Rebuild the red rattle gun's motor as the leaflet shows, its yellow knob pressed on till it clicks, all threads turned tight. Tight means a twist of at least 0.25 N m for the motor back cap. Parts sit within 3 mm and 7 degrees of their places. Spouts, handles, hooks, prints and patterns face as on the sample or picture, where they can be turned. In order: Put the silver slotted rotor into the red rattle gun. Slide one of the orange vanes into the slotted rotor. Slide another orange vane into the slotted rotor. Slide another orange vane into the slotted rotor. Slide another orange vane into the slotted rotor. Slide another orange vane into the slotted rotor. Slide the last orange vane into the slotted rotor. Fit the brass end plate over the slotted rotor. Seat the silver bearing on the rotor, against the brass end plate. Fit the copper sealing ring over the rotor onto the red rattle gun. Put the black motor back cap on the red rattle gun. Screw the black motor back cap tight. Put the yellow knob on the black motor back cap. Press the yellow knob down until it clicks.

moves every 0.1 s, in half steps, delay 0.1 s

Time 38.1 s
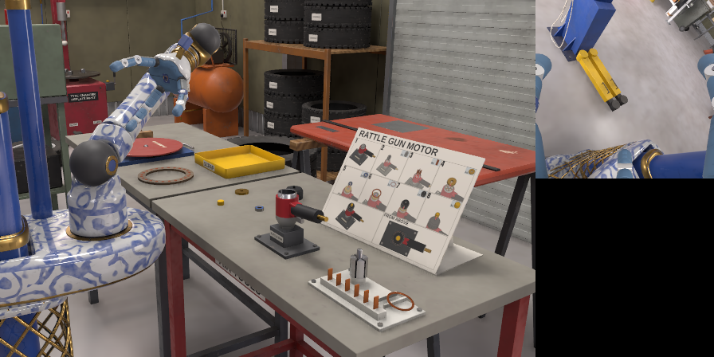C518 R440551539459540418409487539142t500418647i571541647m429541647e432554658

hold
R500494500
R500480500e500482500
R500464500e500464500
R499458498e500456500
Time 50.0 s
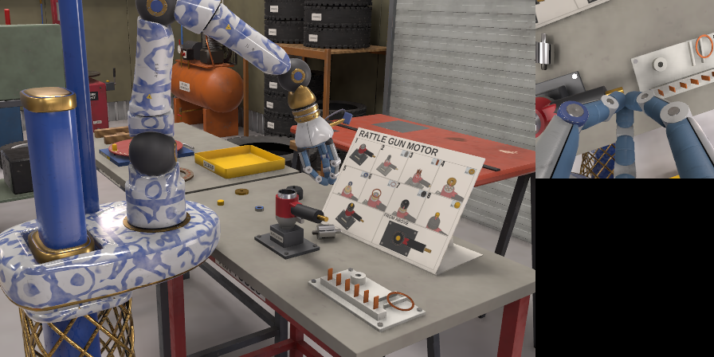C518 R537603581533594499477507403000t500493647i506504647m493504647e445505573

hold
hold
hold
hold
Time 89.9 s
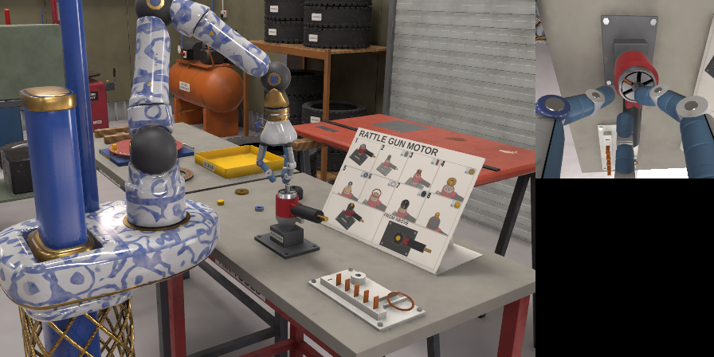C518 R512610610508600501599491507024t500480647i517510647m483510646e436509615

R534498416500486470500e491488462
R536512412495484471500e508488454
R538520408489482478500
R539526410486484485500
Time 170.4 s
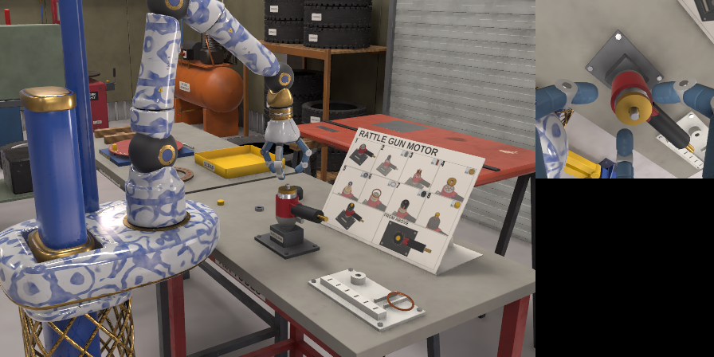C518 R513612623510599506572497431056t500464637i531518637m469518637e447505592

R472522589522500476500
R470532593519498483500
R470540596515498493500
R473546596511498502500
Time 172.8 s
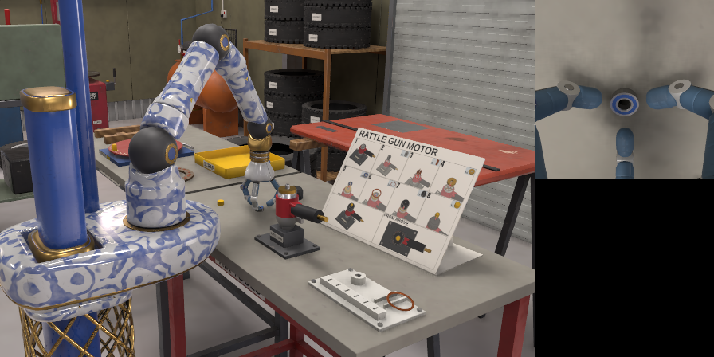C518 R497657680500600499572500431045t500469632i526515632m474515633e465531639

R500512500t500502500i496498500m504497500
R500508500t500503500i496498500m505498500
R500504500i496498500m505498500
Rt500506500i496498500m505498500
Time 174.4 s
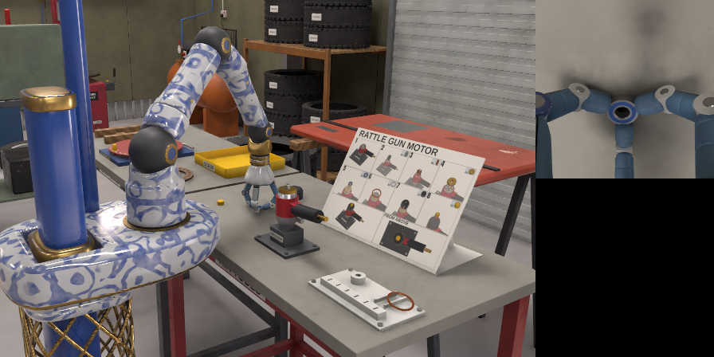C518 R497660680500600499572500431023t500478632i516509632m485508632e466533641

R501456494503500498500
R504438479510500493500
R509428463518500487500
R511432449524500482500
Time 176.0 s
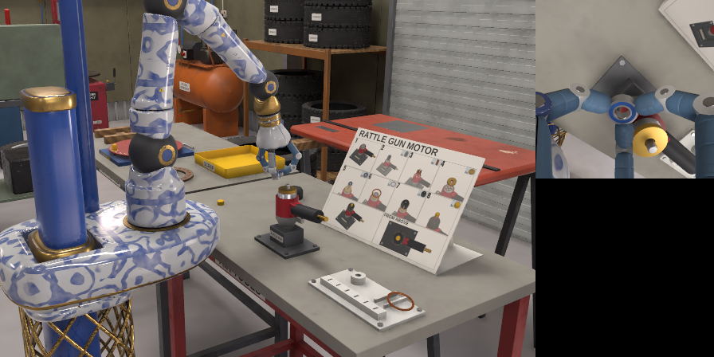C518 R512616628516598510572495431023t500478632i516509632m485508632e445504591

R527482427484502525500
R519504445489500516500
R511522469493500508500
R505520486i494496497
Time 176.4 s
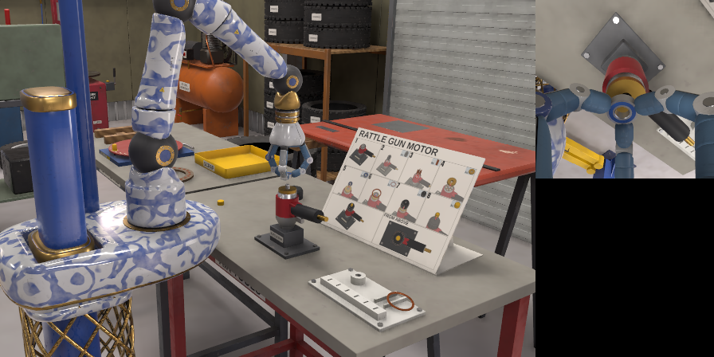C518 R515614615502600500572499431023t500478632i516509632m485508632e450505593

hold
hold
hold
R500504497501500502500
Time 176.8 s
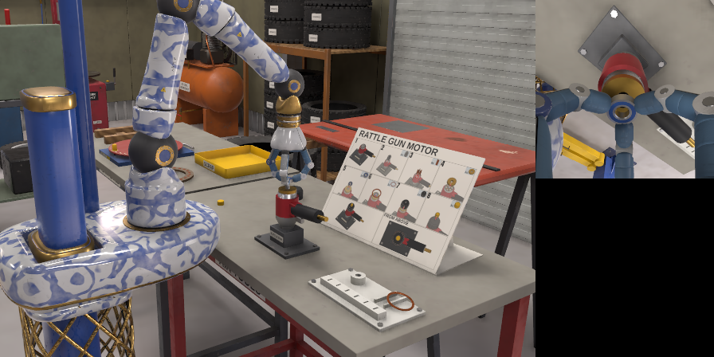C518 R516616614501600499572499431023t500478632i516509632m485508632e452506594

R501508494
R500508497
R500508500
R498508501
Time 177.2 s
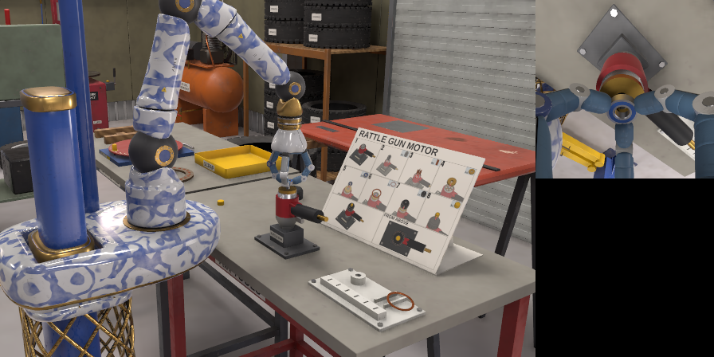C518 R516618613500600500572500431023t500478632i516509632m485508632e453506595

R499508498
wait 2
R500502500t500503499i495498498m505498498
R500500500t500501499i498499499m502499499
Rt500499500i501500500m499500500
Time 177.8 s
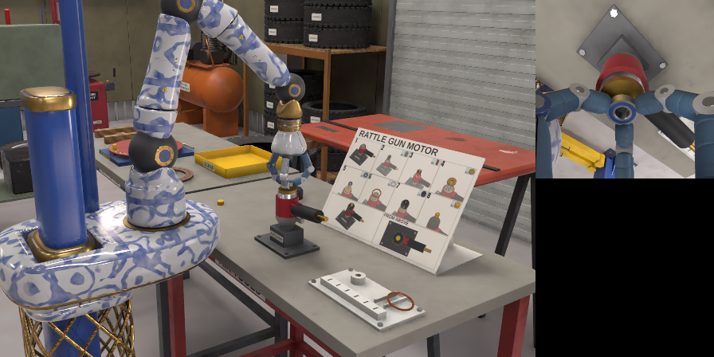C518 R516618613500600500572500431023t500478632i516509632m485508632e454506595

R500498500t500499500i501501500m499500500
Rt500498500i502501500m498501500
Rt500498500i502501500m498501500
Rt500496500i503502500m497502500
Rt500498500i503502500m495503500
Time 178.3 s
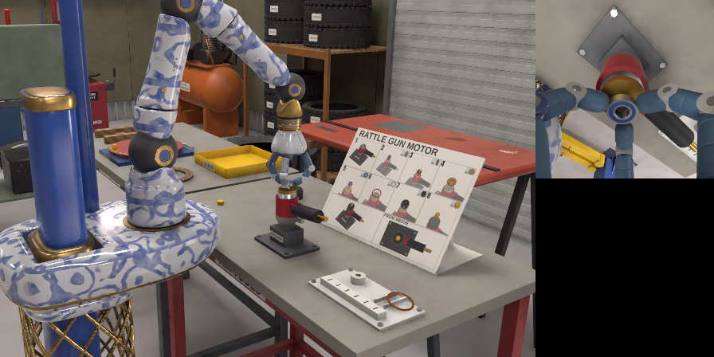C518 R516618613500600500572500431028t500475632i519510632m483509632e454506595

Rt500504501i498500501m502500501
R498490501t500506501i496498501m504498501
R498478504t500507500i496498500m504498500
R498478504t500501500i495497500m505497500
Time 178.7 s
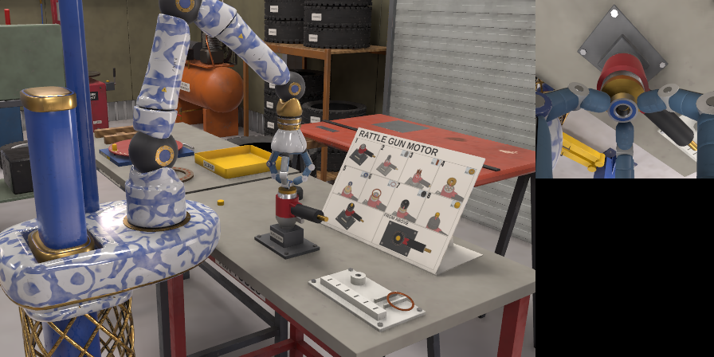C518 R516617613500600500572500431026t500478633i518510633m483510633e453506595

R500484503t500502498i495498497m504497497
Rt500510494i485491489m515491489
Rt500503501i498499500m501500500
Rt500502502
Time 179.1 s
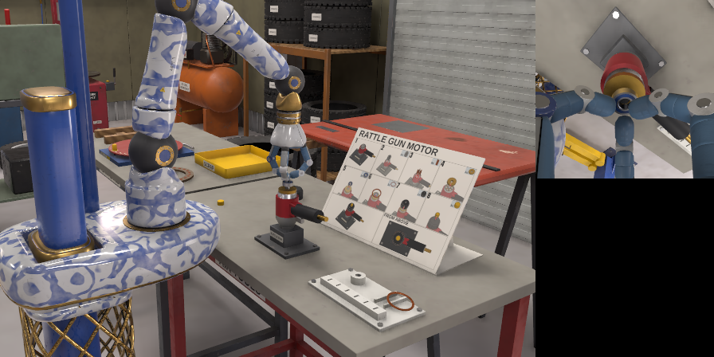C518 R516614614500600500572500431006t500485629i508505628m492504627e451506593

R500502500t500500502i500500502m500501502
Rt500509494i488493491m512493491
Rt500501501i502501502m498501502
Ri505503504
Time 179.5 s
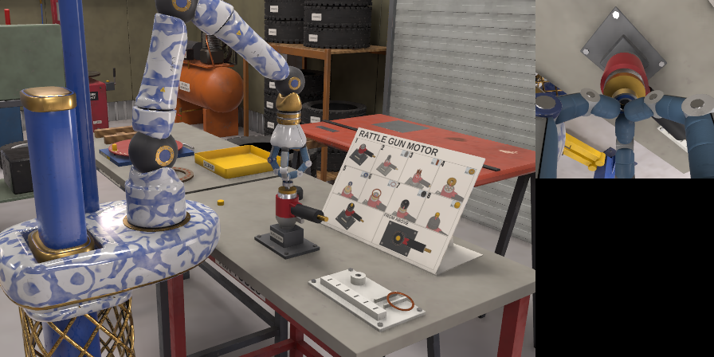C518 R516614614500600500572500431002t500489629i507502628m493503629e451506594

Rm494504504
hold
R500504500i501501500
R500510500
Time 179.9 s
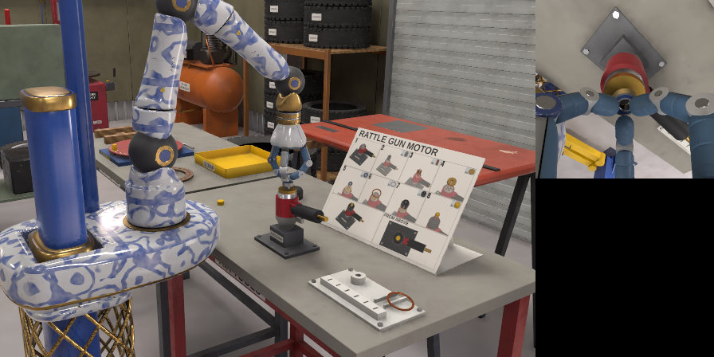C518 R516614614500600500572500431013t500485633i512507633m487507633e451506594

R500516500
R500516500
R499518498
R500520500i501501501
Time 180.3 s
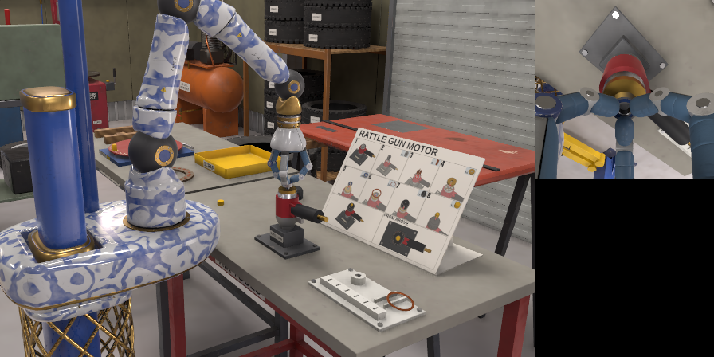C518 R516617614500600500572500431012t500486632i512507631m488507631e453506595

R500524500500500500500
R500526500t500498502
R499524498i502501503m498502504
R499522498t500497504i503502504m497503504
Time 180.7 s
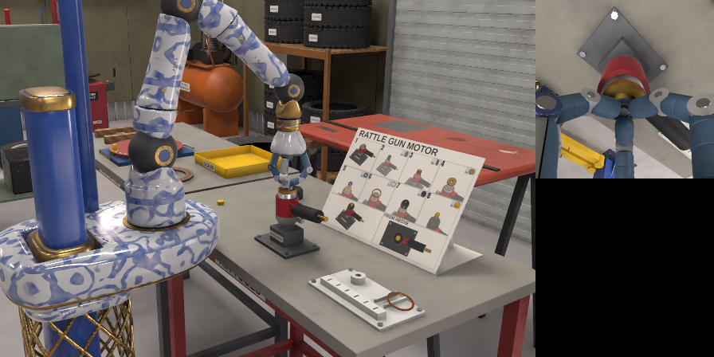C518 R516619614501600500572499431010t500487630i511507630m489506630e454506595

Rt500496504i503502504m497502504
Rt500500502i499499501m501500501
Rt500502500i496497498m504498498
Rt500504499i494496497m506497497
R500518500t500503500i496498498m505497498
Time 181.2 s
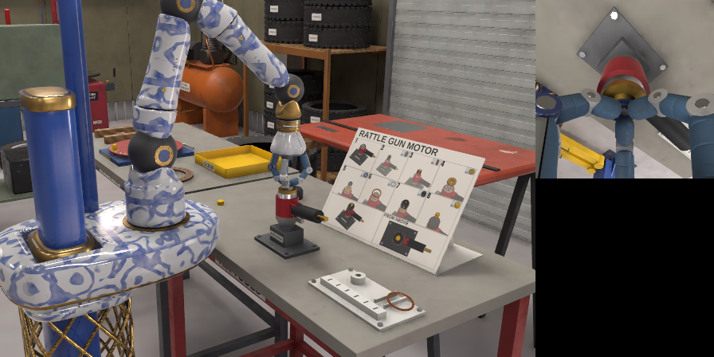C518 R516619614501600500572499431008t500488629i510506629m490506629e454506596

R500510500t500501500i499499500m502499500
R500498500t500499501i501500501m500500501
R500484500t500498501i502501501m499501501
R500468500t500497500m498501500
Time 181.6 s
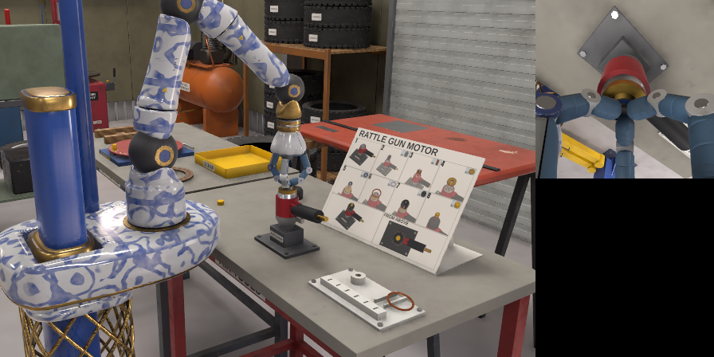C518 R516619614500600500572500431008t500487630i510506629m490506630e454506595

R497460500t500493501i507504501m493504501
R500462500t500493502i507505502m492504502
R500476500t500494502i507504502
Rm496502502
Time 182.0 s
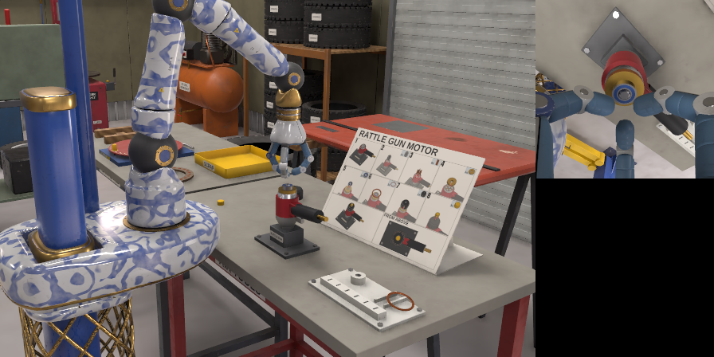C518 R516611614501600500572499431023t500480631i516510631m483510631e450505592

Rt500498501
hold
Ri501501501
Rt500494505i506503505m494503505
Rt500478514i520512514m480512514
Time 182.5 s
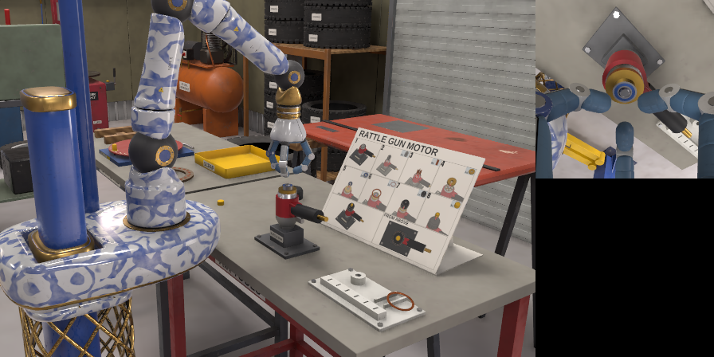C518 R515611614500600500572500431029t500477633i519511632m481511633e449505592

Rt500458516i534520516m466520516
Rt500455509i541524509m459524509
Rt500462500i534519501m466519501
hold
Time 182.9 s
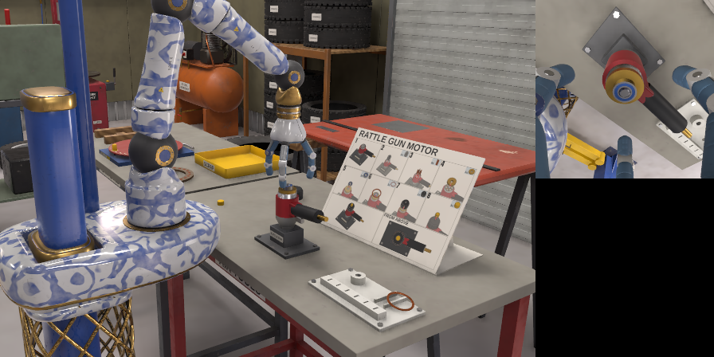C518 R515611614500600500572500431118t500432649i558533649m443533649e450505592

Rt500491498
hold
R502498499t500504500i499500500m501500500
R510492487500500497500t500511500i493497500m506497500
R521484471502498493500t500513500i490495500m510495500
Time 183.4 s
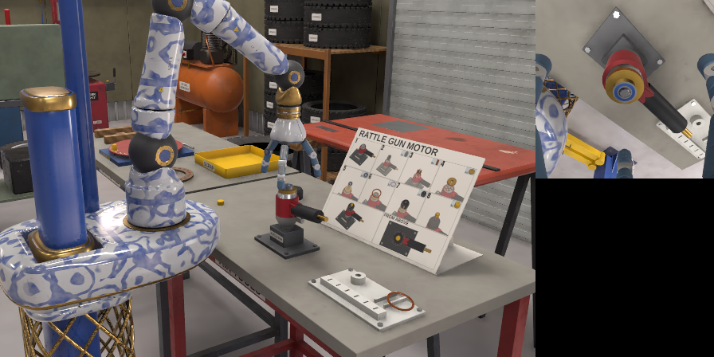C518 R516611614500600500572500431142t500419647i571540647m430540647e450505592

R534484452502496483500t500510499i491495499m509495499
R543492437505494474500t500507500i492495499m508495499
R545500430503494468500t500505500i491495499m508495499
R548506428499494466500t500504500i490494500m509494500
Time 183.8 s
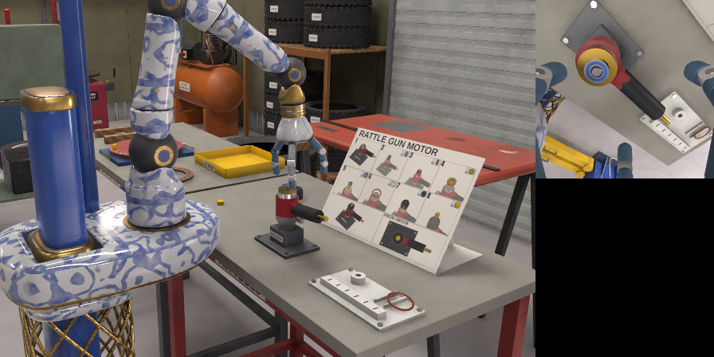C518 R522608605512599502574493433119t500433647i559534647m441534647e447504588

R553512424495492471500t500505500i489494500m510494500
R559514420491492479500t500506500i489494500m511494500
R563518414490494487500t500507500i489494500m510494500
R565520413490494493500t500508500i491494500m510494500
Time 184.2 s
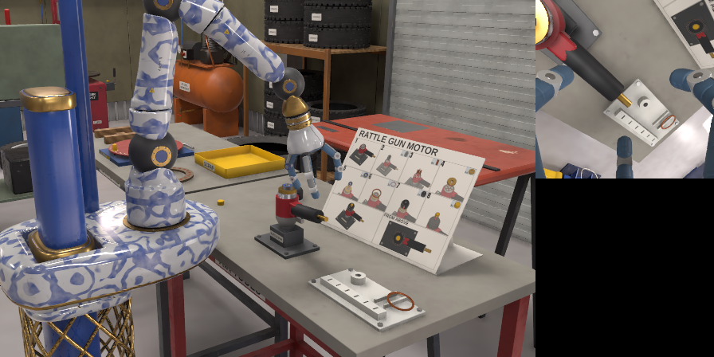C518 R534610589531595501574477437097t500440647i546527646m452527647e447504586

R563522414488492497500t500508500i496497500m504498500
R563524414488492497500t500508500i497498500m504498500
R563528414489492498500t500508500i498499500m503499500
R563530417489492498500t500502500i495497500m505497500
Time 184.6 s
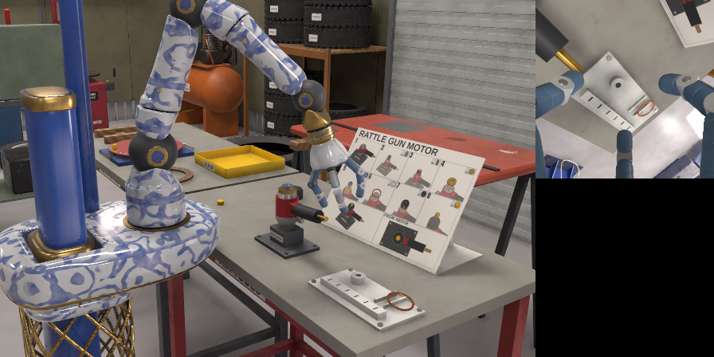C518 R547614570534594496576470443078t500449647i539522646m460523647e462508589

R563532417490492497500t500514498i480489495m520488495
R561534418490492497500t500504500i499500500m501500500
R561540418492492499500i505503501m496503501
R561544421491492502500
